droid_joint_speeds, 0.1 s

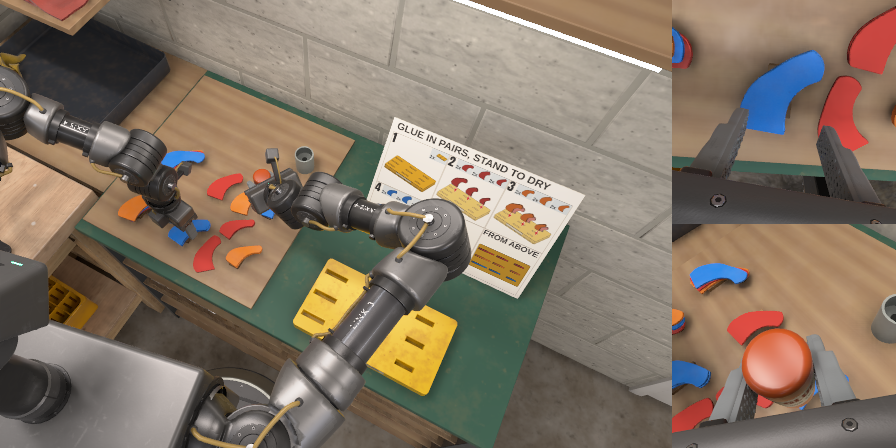R joints 97 29 -115 112 -21 -25 -70, 585 -35 158, 50 58 -64, 76 -65 0, 39. L joints 100 16 -117 112 -64 0 -16, 459 128 75, 0 0 -100, -33 -94 0, 59. Torso joints 775. Base. Camera 75 -356 1116, 43 12 -90, 29 -96 1

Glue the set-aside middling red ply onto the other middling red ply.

[0.00, 0.01, 0.00, 0.00, 0.00, 0.00, 0.00, 0.74, -0.06, -0.13, 0.11, 0.08, -0.10, -0.07, 0.91, 0.46, 0.000, 0.000, 0.000, 0.00]
